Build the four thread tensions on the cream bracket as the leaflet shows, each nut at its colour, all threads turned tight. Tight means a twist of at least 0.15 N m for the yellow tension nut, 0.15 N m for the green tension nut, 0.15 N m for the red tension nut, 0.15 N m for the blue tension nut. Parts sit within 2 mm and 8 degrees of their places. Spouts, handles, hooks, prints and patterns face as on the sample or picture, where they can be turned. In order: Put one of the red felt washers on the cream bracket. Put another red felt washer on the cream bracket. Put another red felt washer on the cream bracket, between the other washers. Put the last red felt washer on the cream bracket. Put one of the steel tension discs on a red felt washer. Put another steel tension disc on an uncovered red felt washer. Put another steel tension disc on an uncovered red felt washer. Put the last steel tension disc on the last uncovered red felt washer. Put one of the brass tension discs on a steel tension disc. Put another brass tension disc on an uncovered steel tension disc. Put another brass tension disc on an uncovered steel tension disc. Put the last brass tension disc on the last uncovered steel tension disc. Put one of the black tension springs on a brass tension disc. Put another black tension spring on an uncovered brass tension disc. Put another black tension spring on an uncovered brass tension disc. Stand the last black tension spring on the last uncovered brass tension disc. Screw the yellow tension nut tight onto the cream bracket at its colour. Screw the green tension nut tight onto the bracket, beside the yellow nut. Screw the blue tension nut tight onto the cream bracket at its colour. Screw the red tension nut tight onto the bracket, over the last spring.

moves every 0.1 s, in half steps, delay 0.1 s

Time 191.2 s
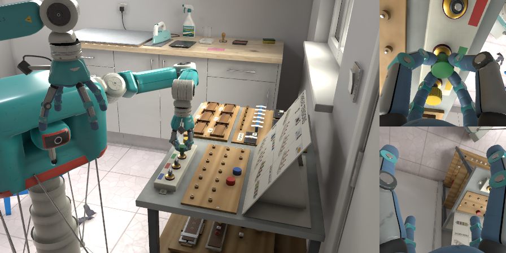C525 R437576419500600500566500575126t500427623i572500623m500572623r428500623e367539409 L493646520500600500415500447025t500519622i519500622m500481622r481500623e493602592

L499498499499604501500r510501496
L499498499499604501500r510501496
L499498499497606500500
L499498499497606500500
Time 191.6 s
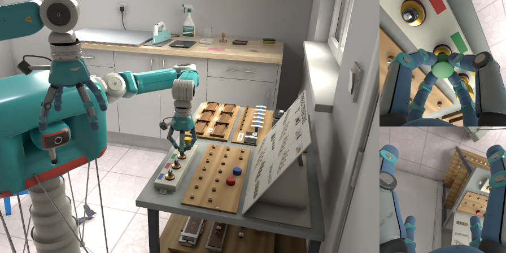C525 R437576419500600500566500575126t500427623i572500623m500572623r428500623e367539409 L494646520500600500403500522024t500519622i519500622m500481622r481500623e493603591

L499498499499604499500
L499498499500604500500e501500501
L497498500499606501500
L497498500499598501500
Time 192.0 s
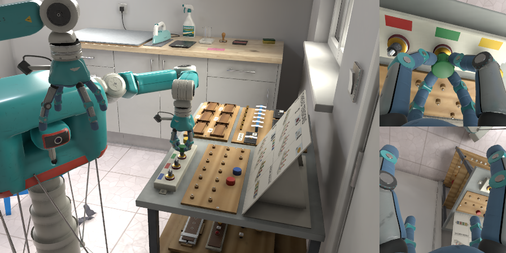C525 R437576419500600500566500575126t500427623i572500623m500572623r428500623e367538409 L494646520500600501447499585024t500519622i519500622m500482622r482500623e493603591

L497498500499562499500
L497496500500522500500
hold
hold
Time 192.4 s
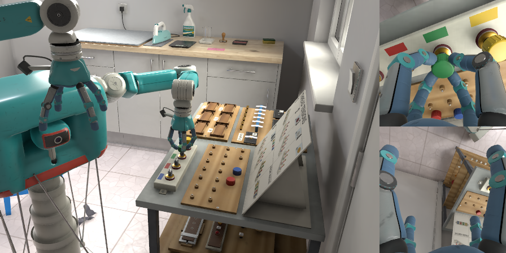C525 R437576419500600500566500575126t500427623i572500623m500572623r428500623e367538408 L494646520500600501482499598024t500519622i519500622m500481622r482500623e493604591

L497498500t500496498i495501498m499505498r507501497
L497498500500494500500t500499499i498500499m500502499r503500499
L497498500500456500500t500501500i501500500m500499500r499500500
L497498500500414500500t500502500i502500500m500498500r498500500
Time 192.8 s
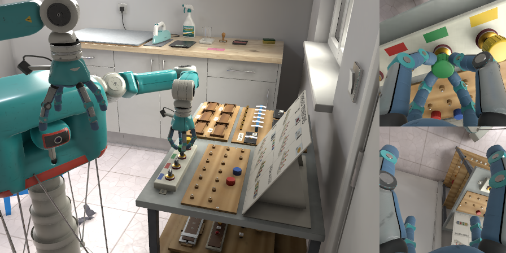C525 R437576419500600500566500575126t500427623i572500623m500572623r428500623e367538409 L493646520500600501476499597025t500520622i520500622m500481623r481500623e493604591

L497498500500394500500t500503500i503500500m500497500r497500500
L499498501503392500500m500497500
L500496503503392500500t500501500
L500496500501392499500m500498500r499500500
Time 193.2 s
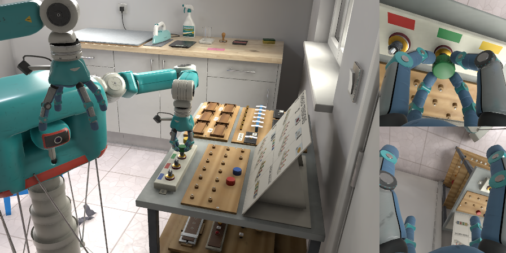C525 R437576419500600500566500575126t500427623i572500623m500572623r428500623e367538409 L493647520500600501415499553031t500523622i522500622m500478623r478500623e493603591

L500496500500390500500t500501500i501500500m500498500r498500500
L499498501500390500500i502500500r498500500
L499498501503392500500t500502501i502500501m500498501r498500500
L499498501503392500500
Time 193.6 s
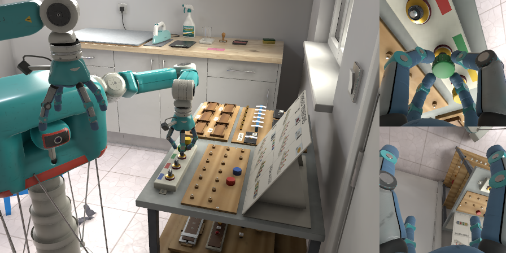C525 R437576419500600500566500575126t500427623i572500623m500572623r428500623e367538409 L493647520500600500404500473034t500524622i524500622m500476623r476500623e493602591

L500498500500390500500
L499498501500390500500
L499496501503392500500
L499496501503392500500
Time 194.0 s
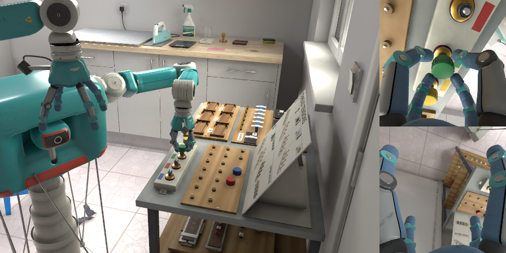C525 R437576419500600500566500575126t500427623i572500623m500572623r428500623e367538409 L493647520500600500454500411037t500525623i525500623m500475623r475500623e493601591

L499498501501392499500
L499498501501392499500
L500496500501392499500
L500496500500390500500
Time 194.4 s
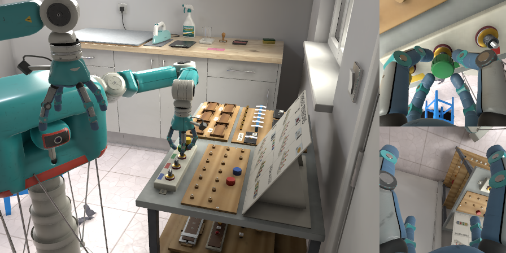C525 R437576419500600500566500575126t500427623i572500623m500572623r428500623e367538409 L493646520500600500533500406037t500525623i525500623m500475624r475500623e493600592

L499498501500390500500
L499498501503392500500
L499498501503392500500
L500498500501390501500
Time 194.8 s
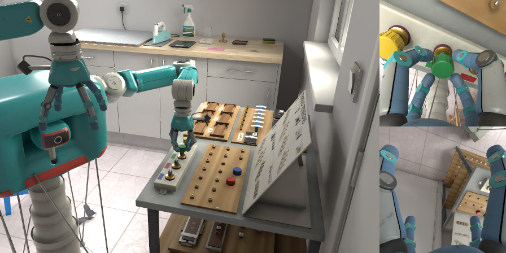C525 R437576419500600500566500575126t500427623i572500623m500572623r428500623e367538409 L494646520500600500591500460037t500525623i525500623m500475624r475500623e493599592

L499498501500390500500
L499496501501392499500
L499496501503392500500
L500498500503392500500
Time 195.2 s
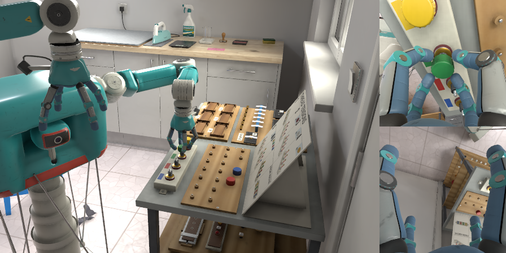C525 R437576419500600500566500575126t500427623i572500623m500572623r428500623e367538409 L493646520500600500592500539037t500525623i525500623m500475624r475500623e493598592

L500498500503392500500
L497498500500398500500
L499498501500436500500
L499498501500478500500
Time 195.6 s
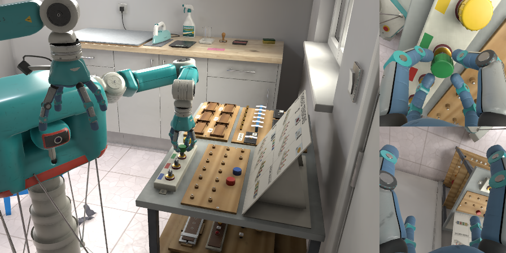C525 R437576419500600500566500575126t500427623i572500623m500572623r428500623e367538409 L493646520500600500540500592037t500525623i525500623m500475624r475500623e493597592

hold
hold
Lt500495500i496500500m500505500r504500500
Li495500500m500506500r505500500
Lt500495500i495500500m500506500
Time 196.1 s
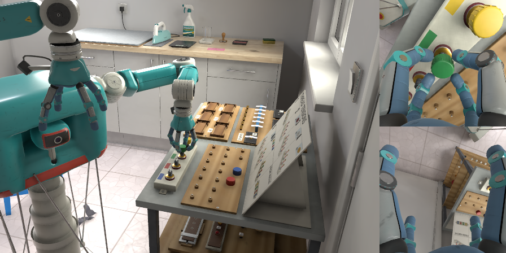C525 R437576419500600500566500575126t500427623i572500623m500572623r428500623e367538409 L494647520500600500536500593033t500523623i524500623m500477624r477500623e493597592

L500496500500508500500t500496500i495500500m500505500r505500500
L500496500500546500500t500497499i496500499m500505498r504500499
L499498501499586499500t500494497i491500496m500510495r508500496
L499498501497604500500t500493497i490500495m500511495r508500496e499496499
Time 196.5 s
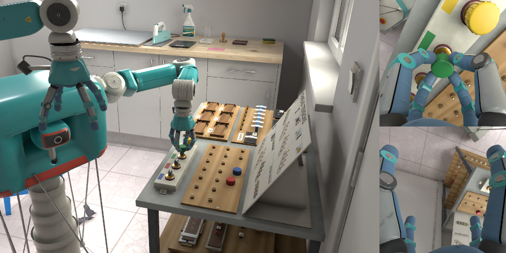C525 R437576419500600500566500575126t500427623i572500623m500572623r428500623e367538409 L494646520500600500557500582026t500520624i520500624m500481624r481500623e493598592

L499496501497608500500
L500496500499608499500t500495498i493500497m500508497r506500498
L500496500499608499500
L500496500499608501500m500508496
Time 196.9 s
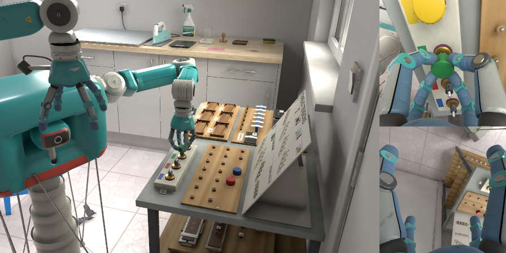C525 R437576419500600500566500575126t500427623i572500623m500572623r428500623e367538409 L493647520500600500599500515024t500519623i519500623m500481623r481500622e493598592

L499496501499608501500r506500497
L499496501499610499500
L500496500499610499500
L500496500497608500500t500496498i495500498m500507497r505500498
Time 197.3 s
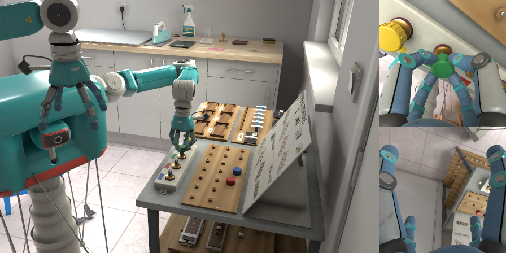C525 R437576419500600500566500575126t500427623i572500623m500572623r428500623e367538409 L493647520500600501579500438025t500519623i519500623m500481623r481500622e493599591

L500496500497608500500
L500496500497610500500i494500497m500508497r506500498
L500496500497610500500t500495498i493500497m500509496r507500497
L500496500497608500500t500494497i492500496m500510495r508500496
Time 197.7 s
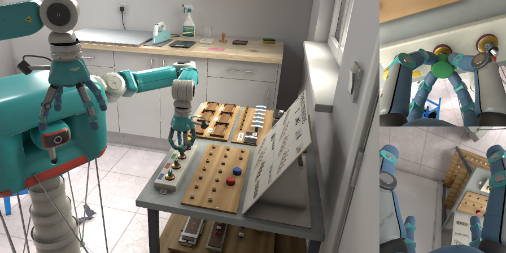C525 R437576419500600500566500575126t500427623i572500623m500572623r428500623e367538409 L493647520500600500508500400025t500519623i519500622m500481623r481500623e493600592

L500496500499608499500i492500497m500510496
L500496500499610499500
L500496500499610501500r508500497
L500496500499608501500
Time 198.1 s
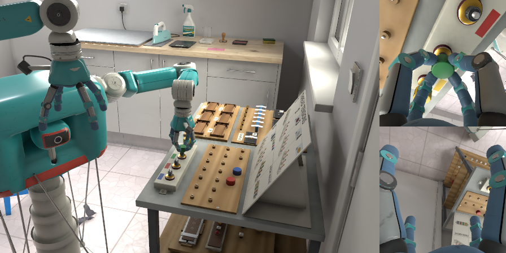C525 R437576419500600500566500575126t500427623i572500623m500572623r428500623e367538409 L493647520500600500433500426024t500519623i519500622m500481623r481500622e493602592

L500496500499608499500e500498503
L500496500499608499500
L500494500499610501500
L500496500499610501500
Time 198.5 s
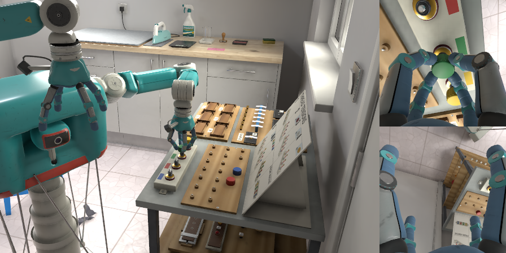C525 R437576419500600500567500575126t500427623i572500623m500572623r428500623e367539409 L494647520500600501400500498024t500519623i519500623m500482623r481500622e493602591

L499496501497608500500
L499494501497608500500
L499496501499608499500
L500496500499610499500
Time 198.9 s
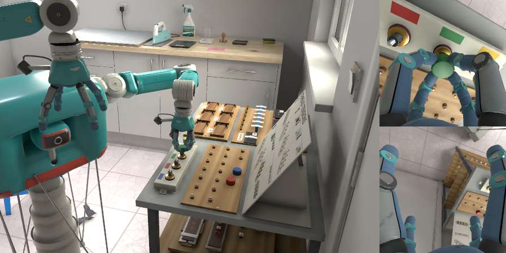C525 R437576419500600500566500575126t500427623i572500623m500572623r428500623e367539409 L494647520500600500430500572024t500520623i519500623m500482623r481500622e493604591

L499494501500602500500
L499496501500564500500
hold
hold
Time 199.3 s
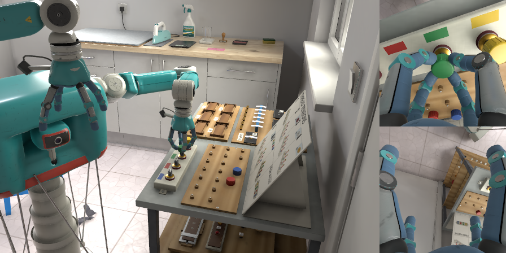C525 R437576419500600500566500575126t500427623i572500623m500572623r428500623e367539409 L494647520500600500482500598024t500519623i519500623m500481623r481500622e493605591

L500494500500500500500
hold
Lt500495498i493500497m500507497r505500498
L499496501t500498499i498500499m500502499r502500499
L499496501500494500500t500501500i501500500m500499500r499500500
L499496501500456500500t500502500i502500500m500498500r498500500
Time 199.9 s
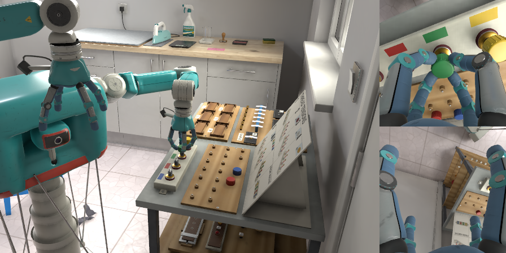C525 R437576419500600500566500575126t500427623i572500623m500572623r428500623e367539409 L494647520500600500480500598026t500520623i520500623m500480623r481500623e493605591

L499496501500414500500t500503500i503500500m500497500r497500500
L499496501503394500500t500503500i503500500m500497500r497500500
L499498501503392500500m500496500r497500500
L499498499500392500500t500502500i502500500r497500500
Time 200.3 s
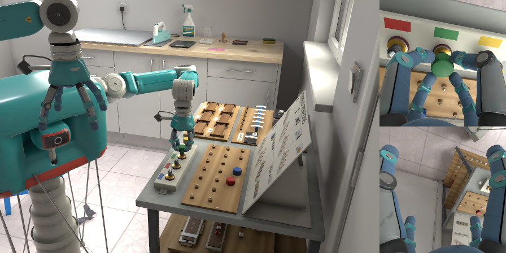C525 R437576419500600500566500575126t500427623i572500623m500572623r428500623e367539409 L494646520500600501421500561033t500523623i523500623m500477623r478500623e493604591

L497498500500390500500
L499498501503390500500
L499498501503392500500r499500501
L500496500500392500500
